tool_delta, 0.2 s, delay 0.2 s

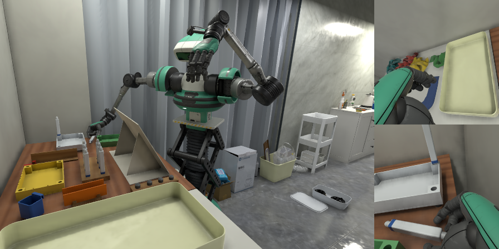R -636 464 1356, 18 66 -73, -97 -1 -25, 21, tips 15 22 124, 15 72 126, 6 44 74, -10 40 66, -22 39 59. L 39 18 706, -1 100 0, 49 1 87, 96, tips 15 12 123, 21 -106 124, 4 -106 125, -13 -107 122, -28 -104 102. Base. Camera 479, 1 25 97, 100 -4 0

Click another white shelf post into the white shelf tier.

R499500501500500500493t500505500i500493500m500500500r500500500l500500500 L500500500 B500500500
